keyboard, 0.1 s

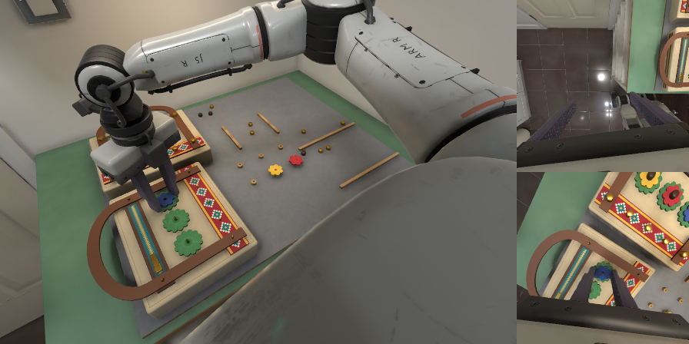R -193 413 300, 0 100 -1, 52 1 85, 38. L -430 242 -44, 0 100 0, 75 0 66, 128. Base. Head -41 48. Camera 489, 0 75 67, 100 0 0

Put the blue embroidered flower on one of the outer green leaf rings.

R> z6
